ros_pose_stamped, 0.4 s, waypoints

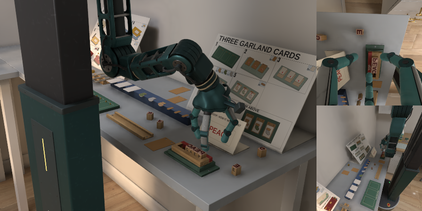R 145 -310 934, 1 0 -100, -82 57 -1, 62, tips 0 -40 152, 34 20 152, -34 19 152. Base. Camera -588 -870 1406, 64 66 -38, 72 -69 0
pose: {position: {x: 0.1452, y: -0.3103, z: 0.9337}, orientation: {x: -0.464, y: 0.886, z: -0.004, w: 0.003}}
gripper: {position: 0.0623}
thumb: {thumb_x: 0.0000, thumb_y: -0.0400, thumb_z: 0.1522}
index: {index_x: 0.0341, index_y: 0.0197, index_z: 0.1524}
middle: {middle_x: -0.0337, middle_y: 0.0195, middle_z: 0.1520}
base: {forward: 0.0000, left: 0.0000, turn_left: 0.000}

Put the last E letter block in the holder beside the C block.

pose: {position: {x: 0.1677, y: -0.3776, z: 0.9302}, orientation: {x: -0.470, y: 0.882, z: 0.001, w: -0.001}}
gripper: {position: 0.0632}
thumb: {thumb_x: 0.0000, thumb_y: -0.0394, thumb_z: 0.1521}
index: {index_x: 0.0335, index_y: 0.0195, index_z: 0.1523}
middle: {middle_x: -0.0343, middle_y: 0.0198, middle_z: 0.1516}
